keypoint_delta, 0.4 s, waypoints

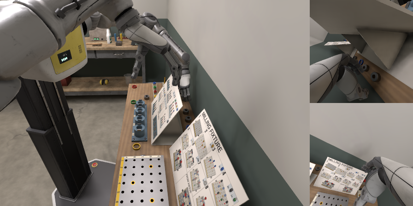R 1 216 473, 0 100 0, 97 0 -24, 104, tips 9 -10 133, 25 112 135, 7 113 135, -11 113 131. L 220 620 1025, 34 94 -6, 28 -3 96, 51, tips 13 -19 134, 25 -85 136, 6 -86 135, -11 -88 131. Base. Camera 735, 0 55 84, 100 0 0

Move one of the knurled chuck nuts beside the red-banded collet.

R500500500500500499500500499 L507555469477509509480505494t499505500i500498500m500499501r500500500 B500500500
